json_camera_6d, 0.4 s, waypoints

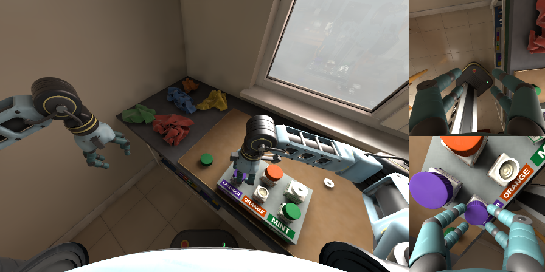R 132 134 494, 0 63 78, -8 77 -63, 33, tips 20 -24 130, 19 25 131, -19 23 130, -19 -23 130. L -297 62 449, 0 63 78, 73 -53 42, 51, tips 19 34 131, 19 -34 131, -19 -34 131, -19 34 131. Base. Head 0 51. Camera 581, 0 -63 -78
{"right": {"position": [0.132, 0.134, 0.494], "rotation": [0.997, 0.065, -0.049, -0.081, 0.774, -0.628], "gripper": 0.033, "thumb": [0.020, -0.024, 0.130], "index": [0.019, 0.025, 0.131], "middle": [-0.019, 0.023, 0.130], "ring": [-0.019, -0.023, 0.130]}, "left": {"position": [-0.297, 0.062, 0.449], "rotation": [-0.681, -0.570, 0.460, 0.732, -0.532, 0.425], "gripper": 0.051, "thumb": [0.019, 0.034, 0.131], "index": [0.019, -0.034, 0.131], "middle": [-0.019, -0.034, 0.131], "ring": [-0.019, 0.034, 0.131]}, "base": [0.000, 0.000, 0.000], "head": [-0.003, 0.888]}

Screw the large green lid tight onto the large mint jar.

{"right": {"position": [0.132, 0.127, 0.485], "rotation": [0.997, 0.064, -0.049, -0.081, 0.773, -0.629], "gripper": 0.037, "thumb": [0.019, -0.026, 0.130], "index": [0.019, 0.027, 0.132], "middle": [-0.019, 0.026, 0.131], "ring": [-0.019, -0.027, 0.131]}, "left": {"position": [-0.297, 0.062, 0.449], "rotation": [-0.670, -0.578, 0.466, 0.742, -0.523, 0.419], "gripper": 0.051, "thumb": [0.019, 0.034, 0.130], "index": [0.019, -0.034, 0.131], "middle": [-0.019, -0.034, 0.131], "ring": [-0.019, 0.034, 0.131]}, "base": [0.000, 0.000, 0.001], "head": [-0.003, 0.888]}
